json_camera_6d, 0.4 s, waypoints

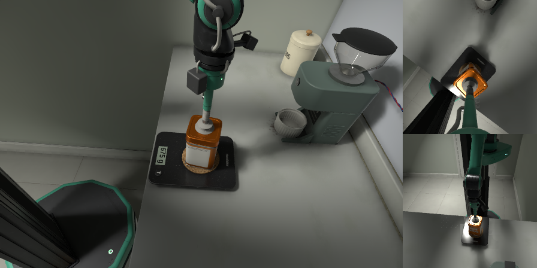R 8 -16 553, -7 65 76, 68 59 -44, 0. Camera 548, 7 -65 -76
{"arm": {"position": [0.008, -0.016, 0.553], "rotation": [0.727, -0.486, 0.485, 0.683, 0.586, -0.436], "gripper": 0.000}}

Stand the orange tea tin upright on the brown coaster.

{"arm": {"position": [0.011, -0.013, 0.556], "rotation": [0.727, -0.485, 0.486, 0.683, 0.587, -0.435], "gripper": 0.040}}
